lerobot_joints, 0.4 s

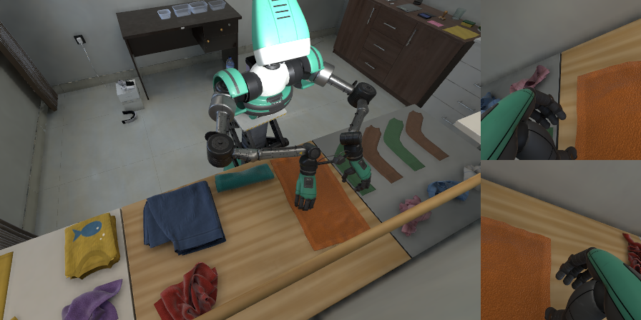R joints 94 39 -92 106 51 -93 106, 539 -125 903, 0 7 -100, 80 -59 -4, 42, tips 15 18 125, 21 75 125, 4 75 125, -13 76 122, -28 78 109. L joints 83 34 -78 98 44 -86 80, 579 88 908, -2 -6 -100, -96 -29 4, 42, tips 15 -18 124, 21 -75 125, 4 -76 125, -12 -76 122, -28 -78 109. Torso joints 228. Base. Camera 767 -583 1738, -52 31 -80, 51 86 1
{"right_j1.pos": 93.8, "right_j2.pos": 38.7, "right_j3.pos": -91.9, "right_j4.pos": 106.4, "right_j5.pos": 51.3, "right_j6.pos": -92.9, "right_j7.pos": 105.7, "right_grip.pos": 44, "right_thumb_x.pos": 14.8, "right_thumb_y.pos": 18.1, "right_thumb_z.pos": 124.6, "right_index_x.pos": 21.0, "right_index_y.pos": 75.5, "right_index_z.pos": 125.2, "right_middle_x.pos": 4.0, "right_middle_y.pos": 75.5, "right_middle_z.pos": 125.0, "right_ring_x.pos": -12.9, "right_ring_y.pos": 75.7, "right_ring_z.pos": 121.9, "right_little_x.pos": -27.5, "right_little_y.pos": 77.6, "right_little_z.pos": 109.2, "left_j1.pos": 82.9, "left_j2.pos": 34.1, "left_j3.pos": -77.8, "left_j4.pos": 98.3, "left_j5.pos": 44.4, "left_j6.pos": -85.5, "left_j7.pos": 79.8, "left_grip.pos": 44, "left_thumb_x.pos": 15.5, "left_thumb_y.pos": -18.4, "left_thumb_z.pos": 124.0, "left_index_x.pos": 21.2, "left_index_y.pos": -75.2, "left_index_z.pos": 125.1, "left_middle_x.pos": 3.8, "left_middle_y.pos": -75.7, "left_middle_z.pos": 125.0, "left_ring_x.pos": -12.3, "left_ring_y.pos": -75.8, "left_ring_z.pos": 121.6, "left_little_x.pos": -27.6, "left_little_y.pos": -77.8, "left_little_z.pos": 109.0, "t1.pos": 227.8, "forward.pos": 0.0, "left.pos": 0.0, "turn_left.pos": 0.0}

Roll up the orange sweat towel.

{"right_j1.pos": 91.2, "right_j2.pos": 37.5, "right_j3.pos": -93.1, "right_j4.pos": 94.6, "right_j5.pos": 45.6, "right_j6.pos": -75.8, "right_j7.pos": 89.6, "right_grip.pos": 44, "right_thumb_x.pos": 14.6, "right_thumb_y.pos": 17.9, "right_thumb_z.pos": 124.7, "right_index_x.pos": 21.4, "right_index_y.pos": 75.5, "right_index_z.pos": 125.6, "right_middle_x.pos": 4.0, "right_middle_y.pos": 75.5, "right_middle_z.pos": 125.0, "right_ring_x.pos": -12.9, "right_ring_y.pos": 75.9, "right_ring_z.pos": 122.0, "right_little_x.pos": -27.5, "right_little_y.pos": 77.7, "right_little_z.pos": 109.1, "left_j1.pos": 81.3, "left_j2.pos": 27.0, "left_j3.pos": -78.3, "left_j4.pos": 81.2, "left_j5.pos": 43.4, "left_j6.pos": -67.6, "left_j7.pos": 63.5, "left_grip.pos": 44, "left_thumb_x.pos": 15.4, "left_thumb_y.pos": -18.6, "left_thumb_z.pos": 124.0, "left_index_x.pos": 21.3, "left_index_y.pos": -75.8, "left_index_z.pos": 125.2, "left_middle_x.pos": 4.4, "left_middle_y.pos": -76.2, "left_middle_z.pos": 124.7, "left_ring_x.pos": -12.1, "left_ring_y.pos": -75.8, "left_ring_z.pos": 121.5, "left_little_x.pos": -27.6, "left_little_y.pos": -77.8, "left_little_z.pos": 109.0, "t1.pos": 227.8, "forward.pos": 0.0, "left.pos": 0.0, "turn_left.pos": 0.0}
